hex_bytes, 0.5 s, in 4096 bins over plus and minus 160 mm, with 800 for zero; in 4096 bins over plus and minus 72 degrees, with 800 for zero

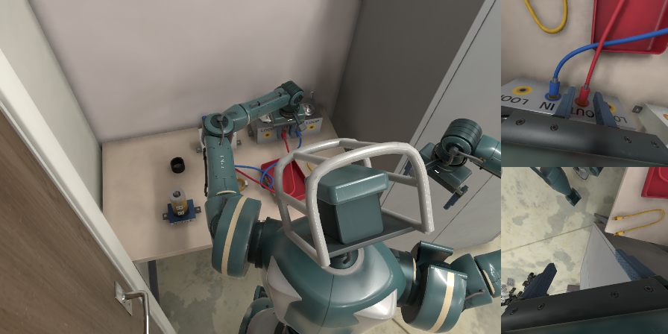R 444 790 519, 7 99 7, -64 -1 77, 110. L 130 1040 916, -2 100 6, -97 0 -23, 34. Base. Camera 1107, 1 81 59, 100 -1 0

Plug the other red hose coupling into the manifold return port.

800800800800800800000969B656A57F58076F7C26800800800
